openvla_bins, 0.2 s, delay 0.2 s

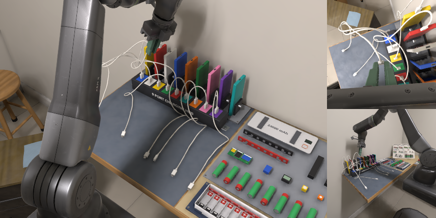R -42 -206 1129, -29 61 74, 76 -32 57, 11. Base. Camera 836, -2 -74 -67

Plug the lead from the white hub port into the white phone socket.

147 118 156 144 116 125 1 128 128 128
